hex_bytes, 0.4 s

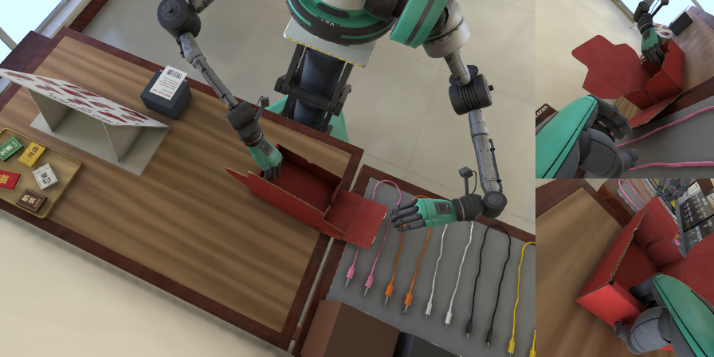R 25 942 371, -12 98 -13, 85 4 -53, 3, tips 16 39 122, 22 57 124, 4 58 124, -12 59 121, -28 58 109. L 401 887 204, -49 86 -13, 87 49 -6, 21, tips 15 -30 124, 21 -65 125, 4 -66 125, -13 -65 122, -28 -68 109. Base. Camera 975, 3 94 34, 100 -3 0

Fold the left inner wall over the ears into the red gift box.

800800800800800800FFF8008008008008008008008008008008008008008008008BE7C49949768257DEE347F784C81A8057E381280080580A800800800800800800800803804
